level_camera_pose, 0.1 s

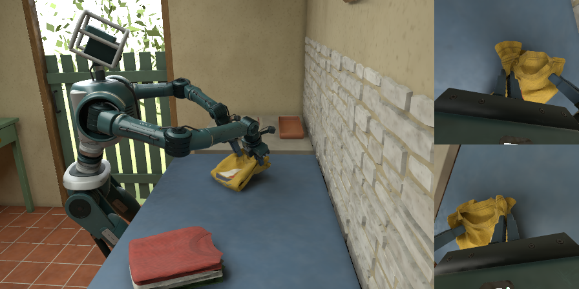R 152 560 1405, 25 86 44, 59 23 -78, 5. L 71 560 1513, 40 92 -4, 50 -25 -83, 6. Base. Camera 1449, -1 32 95, 100 4 0
R538640601525586544559523422005 L518640628540592496550475417006 B500500500

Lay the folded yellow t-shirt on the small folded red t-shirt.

R536636600524585548565523427003 L516636627544590500549476416003
